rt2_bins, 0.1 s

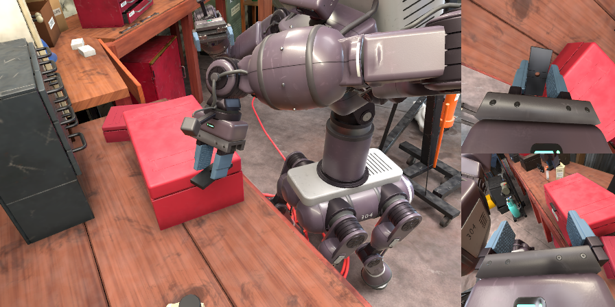R 460 -143 269, 9 98 -15, 99 -10 -4, 94. L 605 365 200, 36 23 -91, 54 -84 0, 34. Camera 687 871 614, -19 -78 -60, -96 29 -7

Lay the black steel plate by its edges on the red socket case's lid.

0 128 128 128 128 128 128 0 129 119 130 128 128 114 189
